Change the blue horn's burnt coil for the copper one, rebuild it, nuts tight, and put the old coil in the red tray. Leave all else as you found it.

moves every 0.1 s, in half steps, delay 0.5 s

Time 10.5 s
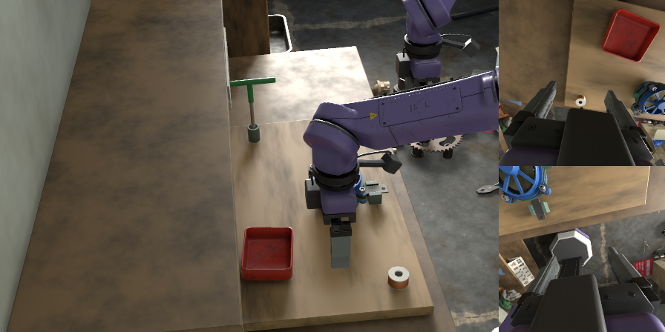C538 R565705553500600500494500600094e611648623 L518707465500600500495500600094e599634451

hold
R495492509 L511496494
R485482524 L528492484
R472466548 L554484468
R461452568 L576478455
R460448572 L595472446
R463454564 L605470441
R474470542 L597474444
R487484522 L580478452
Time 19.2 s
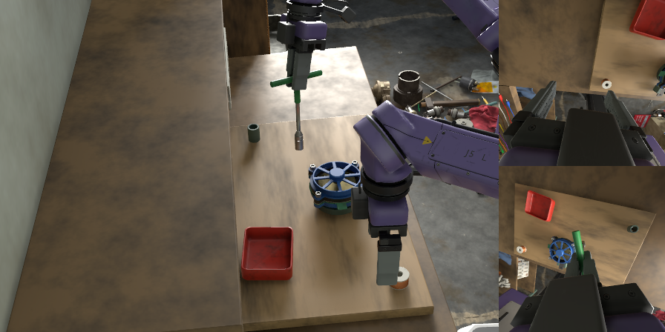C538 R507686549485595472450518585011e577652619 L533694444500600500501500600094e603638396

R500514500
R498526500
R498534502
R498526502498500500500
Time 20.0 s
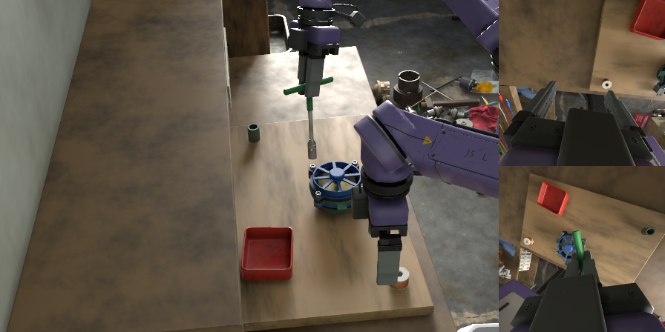C538 R511688544487594467444521580011e578653619 L533694444500600500501500600094e603638396

R500500478508500500500e486492482
R501500473515500501500
R502494469519500502500
R504494467523500502500
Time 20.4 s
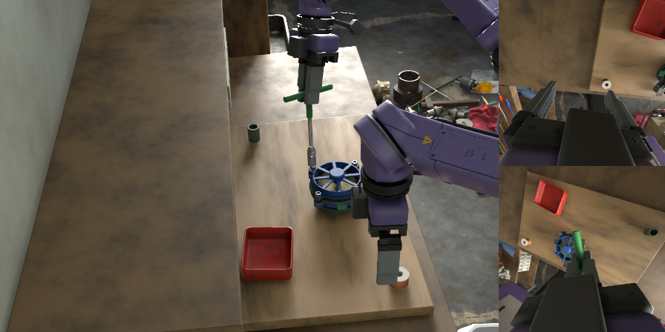C538 R511691544487593466444521580011e578654620 L533694444500600500501500600094e603638396

R504496469523500502500
R503496475521500502500
R503498483513500502500
R502500491509500502500
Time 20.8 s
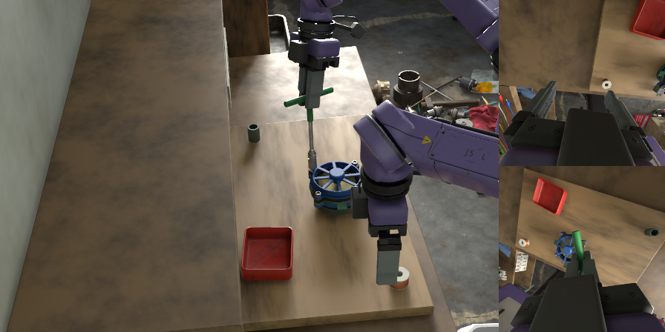C538 R511691541487595472444517581011e575652617 L533694444500600500501500600094e603638396

R502500498502500502500
R500500500500500500500
hold
hold
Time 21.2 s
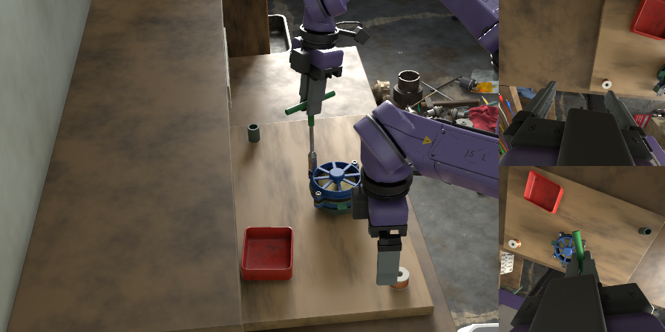C538 R512691536486598487444504583011e572646608 L533694444500600500501500600094e603638396

hold
R500502500
R500504500
hold
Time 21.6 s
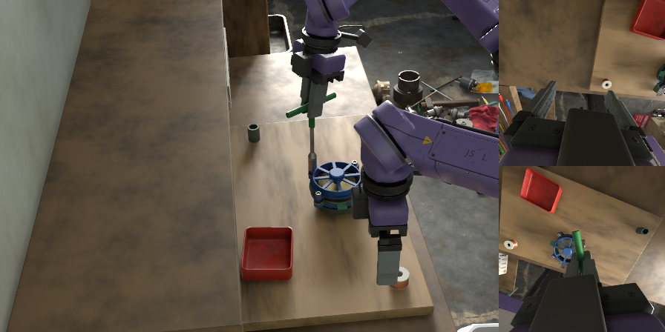C538 R512691535485598490444500583011e572644606 L533694444500600500501500600094e603638396

hold
hold
R502500500500500500513
hold
hold
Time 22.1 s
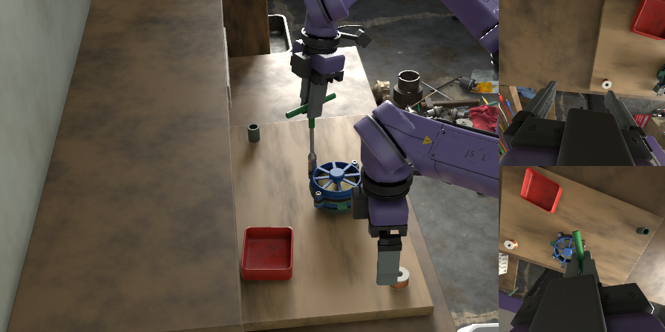C538 R512692535486598490444500583011e572644606 L533694444500600500501500600094e603638396

hold
R500500500502500500500
R500500502507500493500
R502500502511500484500
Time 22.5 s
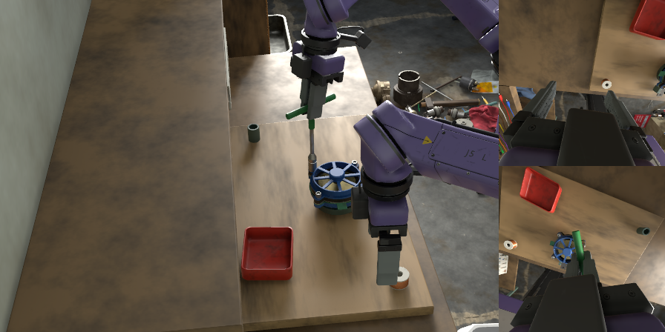C538 R512692535486598490444500583024e572645606 L533694444500600500501500600094e603638396

R502500502514500479500
R502500502516500476500
hold
hold
R502500500502500498500
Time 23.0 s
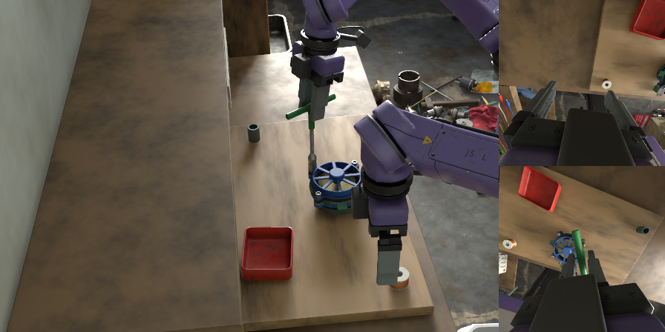C538 R512692536488599492444500583024e572644605 L533694444500600500501500600094e603638396

hold
R500500500
R500500500500500500476
hold
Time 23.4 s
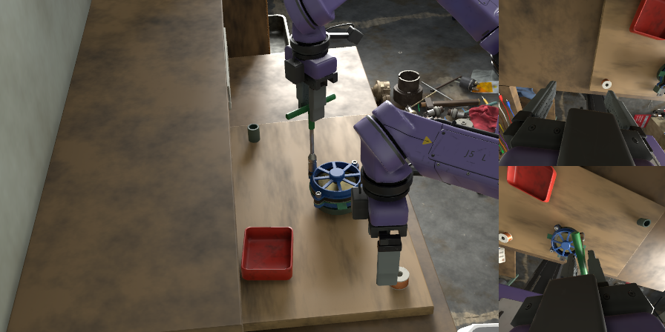C538 R512692536499600499444500583024e569642598 L533694444500600500501500600094e603638396

hold
R500500500
R500500500500492500500
R500500500500454500500e487520509
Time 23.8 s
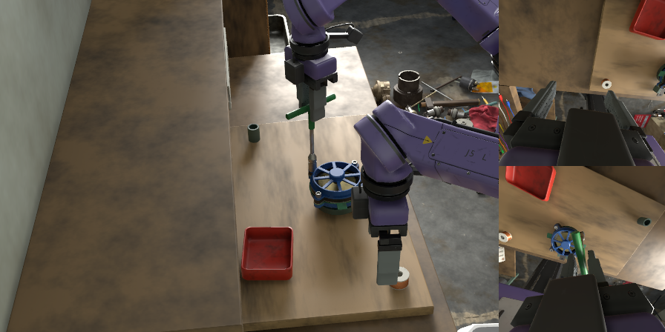C538 R512692536501600500444500583024e569642597 L533694444500600500501500600094e603638396

R500500500500412500500
R500500500500380500500e473546518
R500500500498368500500
R500500500498366500500e473552516
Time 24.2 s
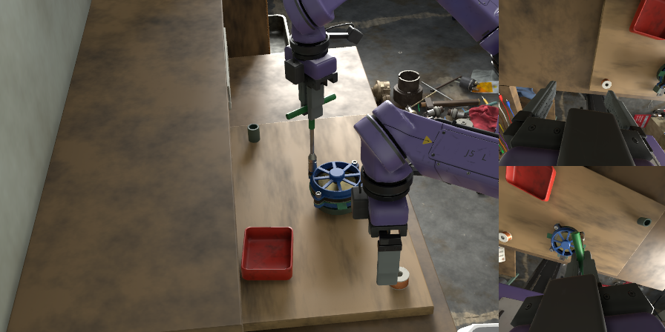C538 R512692536500600500444500583011e569642598 L533694444500600500501500600094e603638396

R500500500498366500500
R500500500498368500500e473552509
R500500500498366500500
R502500500498366500500e474552503
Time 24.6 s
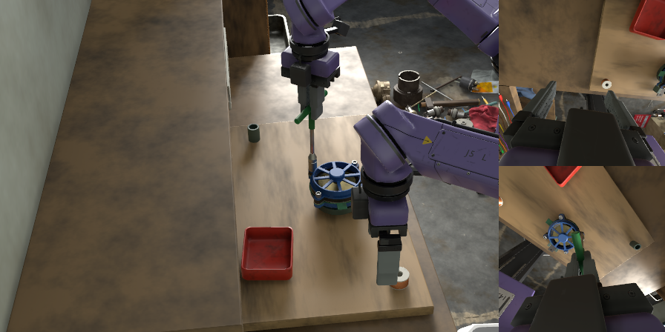C538 R512692536500600501410500544011e566646599 L533694444500600500501500600094e603638396

R502500500500366498500
R502500498500366498500
R502500498500366498500
R502500500500366498500
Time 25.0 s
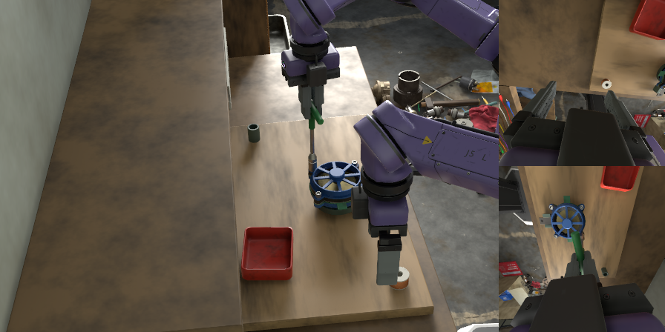C538 R512692536500600501406500465011e562654601 L533694444500600500501500600094e603638396

R502500500498368498500e492524500
R502500500498368498500e496510499
R502500500500368498500e500500500
R502500500500366498500e500500500
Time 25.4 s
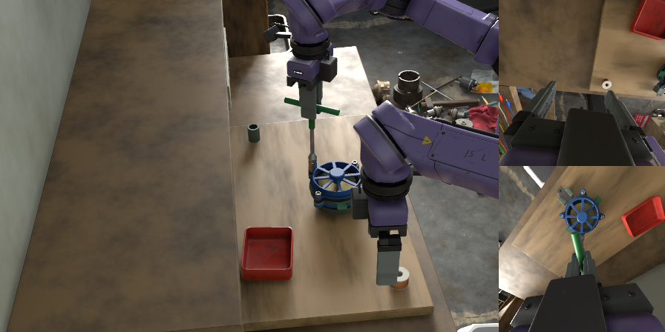C538 R512692536499600501461500408011e558663601 L533694444500600500501500600094e603638396

R502500500500366498500e500500500
R502500500500366498500e498504498
R502500500500366500500
R502500500500366500500
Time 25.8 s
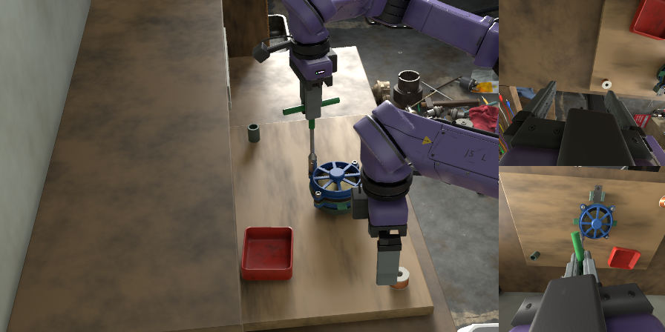C538 R512692536499600500539500408011e556668601 L533694444500600500501500600094e603638396

R502500500500372500500
R500500502500410498500
hold
hold
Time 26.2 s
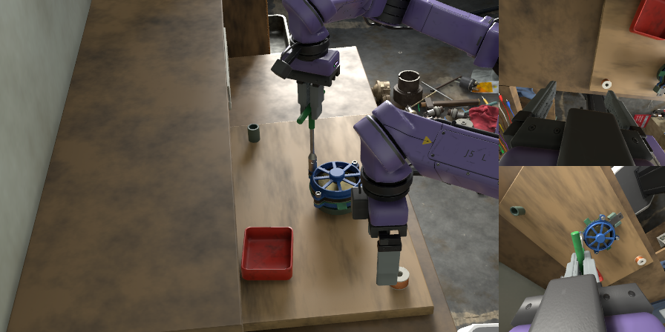C538 R512692536499600499594500465011e556668601 L533694444500600500501500600094e603638396

hold
hold
R502500500502500500513
hold
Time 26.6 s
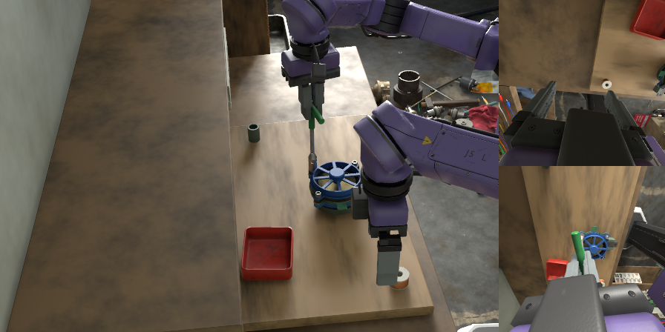C538 R512692536500600499595500532011e554673600 L533694444500600500501500600094e602638396

hold
R500500500
R500484500
R500456500
R500444500500526500500
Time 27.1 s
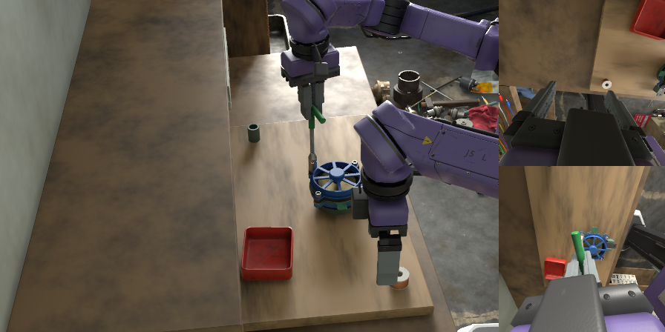C538 R512692536500600499594500534017e553673600 L533694444500600500501500600094e602638396

R500460500500570500500
R500484502500612500500e518458507
R500498502500632500500
R498500502500636500500
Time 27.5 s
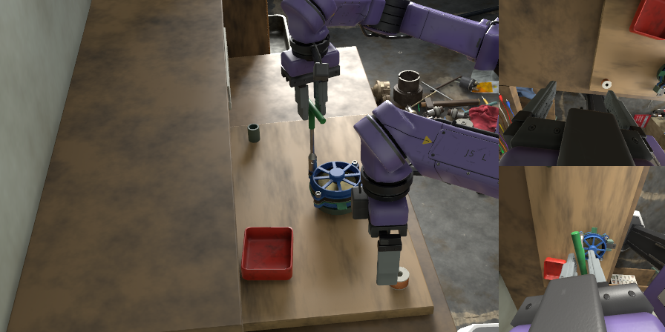C538 R512691536500600500594500534024e553673599 L533694444500600500501500600094e602638396

R500500500500638500500
R500498500500638502500e525454503
R500498500500638502500
R500500500500638500500
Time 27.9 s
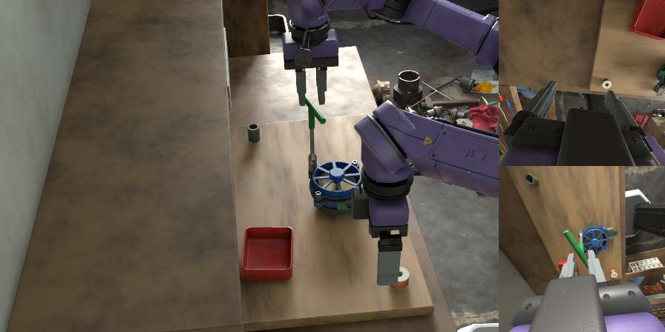C538 R512684536500600500600500491024e556664599 L533694444500600500501500600094e602638396

R500500500500638500500
R500500500500638500500e529454490
R500498500500636500500
R500500500500636500500
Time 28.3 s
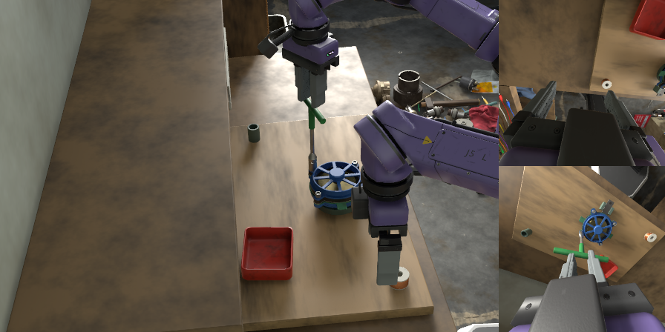C538 R512685536500600500560500420024e560655600 L533694444500600500501500600094e602638396

R500498502500638500500e531454482
R500498502500638500500
R502498500500638500500
R500500500500638500500e533456469
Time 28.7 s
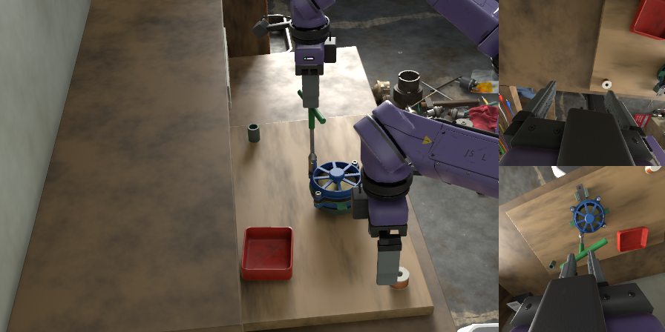C538 R512685536500600500491500400024e565647599 L533694444500600500501500600094e602638396

R500500500500638500500
R500500500500638500500
R500500500500638500500e533462459
R500498500500638500500
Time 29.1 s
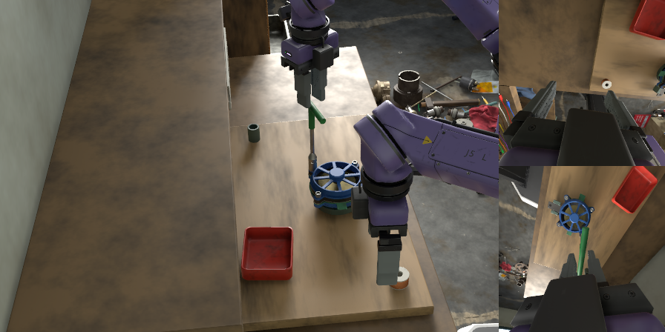C538 R512685536500600500414500448024e570639596 L533694444500600500501500600094e603638396

R500498500500638500500
R500498500500638500500e531470451
R500500500500636500500
R500500500500636498500
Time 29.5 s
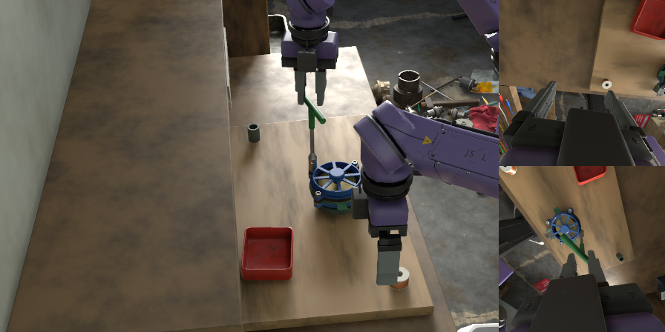C538 R512685536500600500404500529024e577631590 L533694444500600500501500600094e603638396

R500500500500638498500
R500500500500638500500
R500500500500638500500
R500500500500638500500e525492442
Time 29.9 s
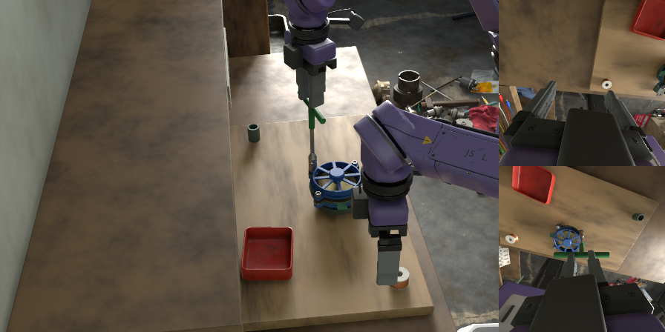C538 R512685536500600500449500586024e583625581 L533694444500600500501500600094e603638396

R500500500500638500500
R500514500500612500500
R500542502500568500500
R502554500500526500500
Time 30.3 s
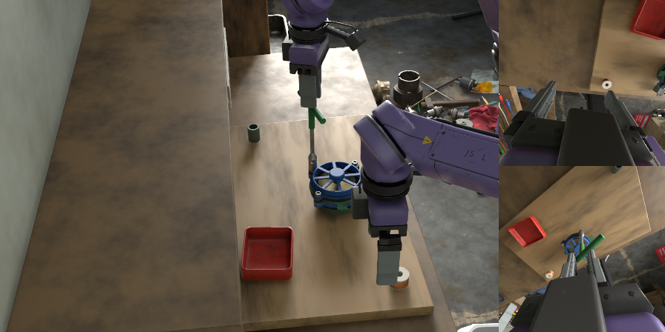C538 R512685536500600500539500592024e588621571 L533694444500600500501500600094e602638396

R500540502
hold
R500502500
hold
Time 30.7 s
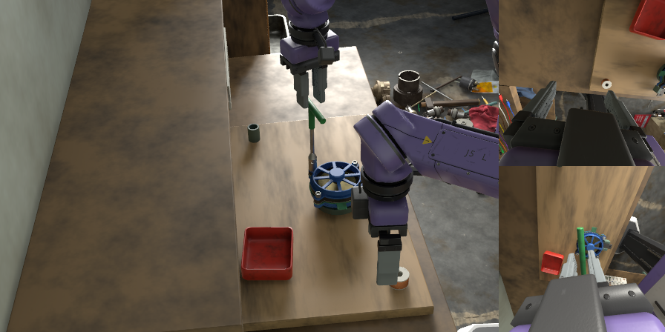C538 R512686536500600499592500539024e592620561 L533694444500600500501500600094e603638396

hold
hold
R500500500500500500476
hold
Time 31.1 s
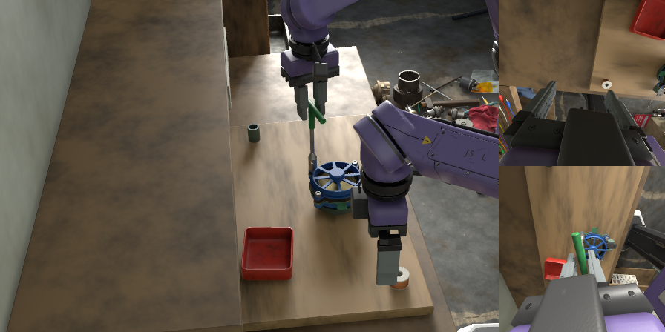C538 R512692536500600499594500534024e591621559 L533694444500600500501500600094e603638396

hold
hold
R500500500500492500500
R500500500500454500500
R500500500500408500500
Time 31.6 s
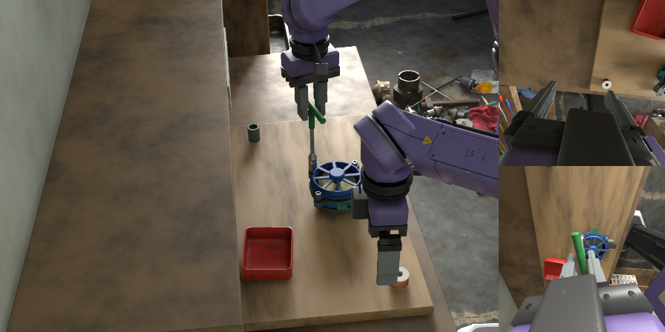C538 R512692536500600499594500534012e591621559 L533694444500600500501500600094e603638396

R500500502500376500500
R500500502500364500500e473506571
R500500502500362498500
R500500502500362498500
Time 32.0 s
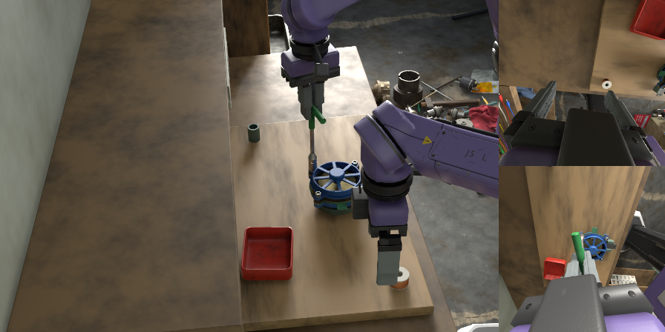C538 R512692536500600500593500536011e591621559 L533694444500600500501500600094e603638396

R500500502500362498500
R500500502500362500500
R500500500500362500500e467530562
R500500500500362500500
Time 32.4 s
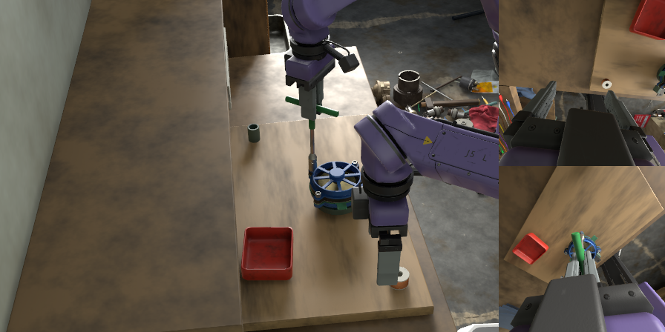C538 R512692536500600500546500589011e589621567 L533694444500600500501500600094e603638396

R500500500500364498500
R500500502500364498500
R500500502500362498500e465540548
R502500502500362500500
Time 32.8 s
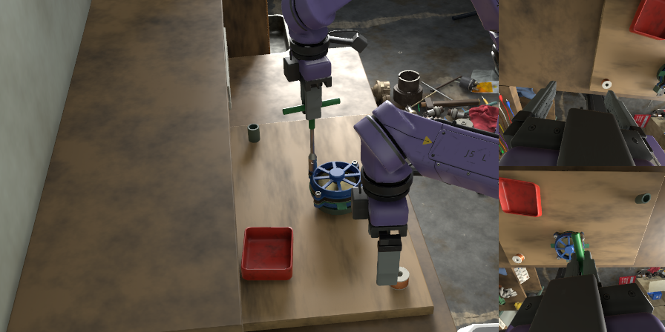C538 R512692536500600500464500593011e583624578 L533694444500600500501500600094e603638396

R502500502500362500500
R500500500500362498500e468546535
R500500500500362498500
R500500500500362498500
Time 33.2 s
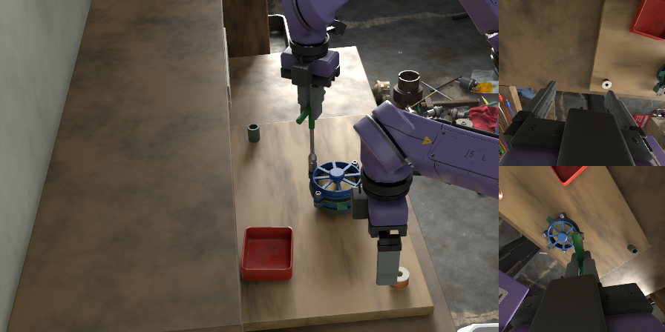C538 R512692536500600501411500546011e578630588 L533694444500600500501500600094e603638396

R502500500500362500500e470548524
R502500500500362500500
R502500500500362500500
R500500502500362498500e473550516
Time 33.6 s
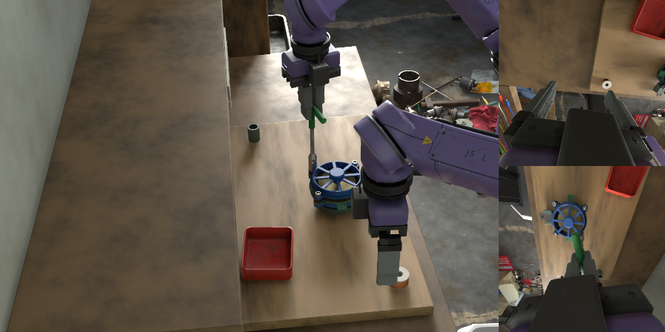C538 R512692536500600501411500455011e572637595 L533694444500600500501500600094e603638396

R500500500500362498500
R500500500498362500500
R500500500498364500500e477550507
R502500500498364500500
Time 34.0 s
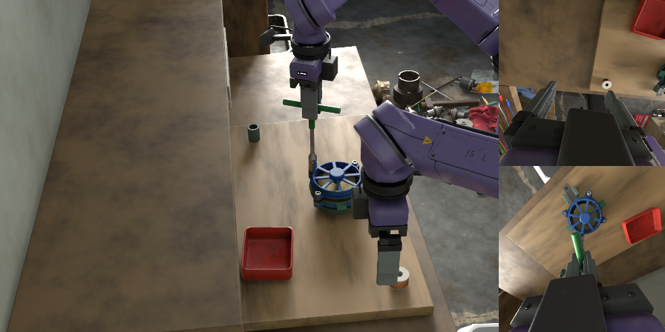C538 R512692536499600501474500403011e566646599 L533694444500600500501500600094e603638396

R500500500500362500500
R500500500500362500500e477552498
R500500500500362500500
R500500500498370500500
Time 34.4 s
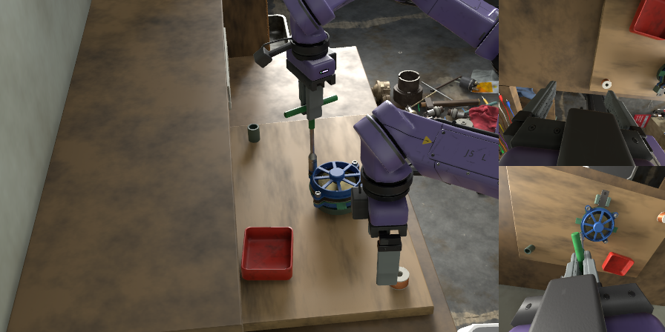C538 R512692536500600500554500416011e562654601 L533694444500600500501500600094e603638396

R500500500498408500500
hold
R502500498500488500500
hold
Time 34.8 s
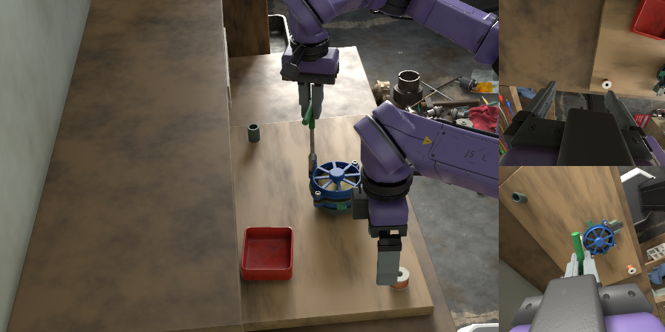C538 R512692536500600500599500484011e558662602 L533694444500600500501500600094e603638396

hold
R500500500500500500513
hold
hold
